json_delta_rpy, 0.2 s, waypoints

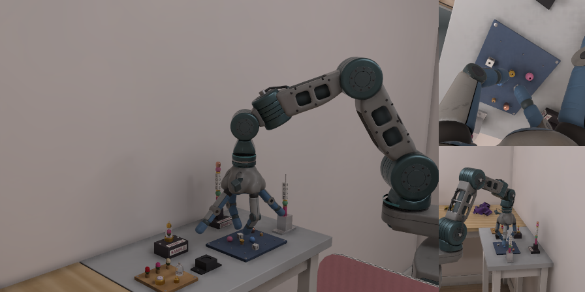R 566 226 58, 0 0 -100, 92 -39 0, 18, tips 0 -19 158, 124 0 139, 0 18 157, -124 0 139. Camera -74 1249 521, 56 -80 -21, -82 -57 1

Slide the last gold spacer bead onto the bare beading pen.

{"arm": {"position": {"x": 0.0, "y": 0.1, "z": -14.1}, "thumb": {"thumb_x": 0.0, "thumb_y": -0.4, "thumb_z": 0.0}, "index": {"index_x": 0.1, "index_y": 0.0, "index_z": -0.5}, "middle": {"middle_x": 0.0, "middle_y": 0.1, "middle_z": 0.0}, "ring": {"ring_x": -0.1, "ring_y": 0.0, "ring_z": -0.5}}}
